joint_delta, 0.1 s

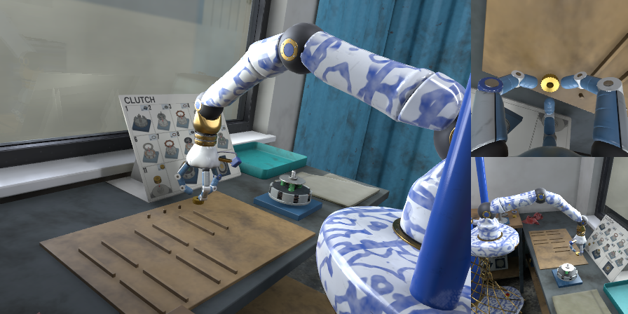R joints -28 68 -9 60 10 53 -99, 616 244 27, 1 0 -100, -47 88 -1, 40, tips 0 -29 133, 24 14 133, -23 13 133. Torso joints 528. Base. Camera -345 534 426, 90 -36 -27, -33 -93 13

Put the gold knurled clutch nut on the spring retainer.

R499517497493506490498490t500505500i495497500m505497500
